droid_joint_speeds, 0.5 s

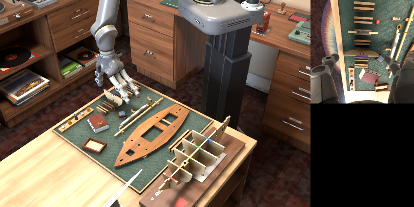R joints 5 49 9 111 -23 26 -103, 541 30 915, -1 1 -100, -38 92 1, 136, tips 0 -81 176, 30 124 157, 0 78 178, -30 125 157. Torso joints 927. Base. Camera 888 1158 1806, -34 -69 -64, -89 46 -2

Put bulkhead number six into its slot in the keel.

[-0.02, 0.10, -0.03, -0.04, 0.00, -0.08, 0.04, 0.18, 0.000, 0.007, 0.003, 0.000, -0.003, 0.001, 0.000, -0.017, 0.002, 0.000, -0.004, 0.002, 0.000, 0.000, 0.000, 0.000]
